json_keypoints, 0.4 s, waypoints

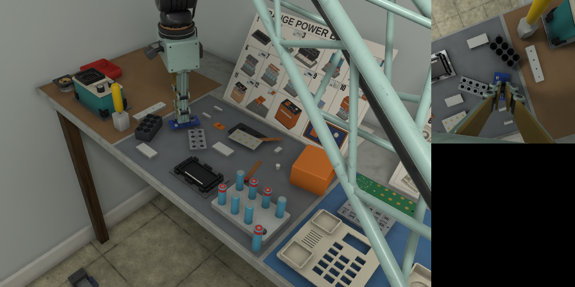R 920 -457 36, -1 0 -100, 89 -46 -1, 12. Camera 261 115 643, 52 -57 -64, -73 -69 1
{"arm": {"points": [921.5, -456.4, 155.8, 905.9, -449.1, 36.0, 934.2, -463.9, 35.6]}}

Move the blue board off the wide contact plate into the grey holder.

{"arm": {"points": [920.2, -456.3, 145.8, 907.9, -450.0, 25.8, 932.2, -462.8, 25.8]}}
